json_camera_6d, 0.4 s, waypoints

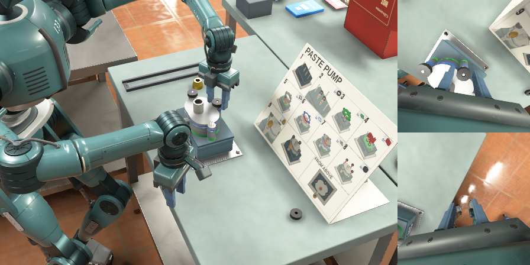R -54 147 1174, 0 74 67, -45 60 -66, 37. L 55 -90 1446, -1 74 67, 75 45 -49, 42. Base. Camera 1044, 0 -74 -68
{"right": {"position": [-0.054, 0.147, 1.174], "rotation": [0.895, 0.300, -0.331, -0.447, 0.601, -0.663], "gripper": 0.037}, "left": {"position": [0.055, -0.090, 1.446], "rotation": [0.659, -0.502, 0.561, 0.752, 0.445, -0.486], "gripper": 0.042}, "base": [0.000, 0.000, 0.000]}

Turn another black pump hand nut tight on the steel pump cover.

{"right": {"position": [-0.054, 0.147, 1.173], "rotation": [0.895, 0.300, -0.331, -0.447, 0.601, -0.663], "gripper": 0.037}, "left": {"position": [0.054, -0.090, 1.446], "rotation": [0.418, -0.609, 0.674, 0.908, 0.281, -0.309], "gripper": 0.000}, "base": [0.000, 0.000, 0.000]}
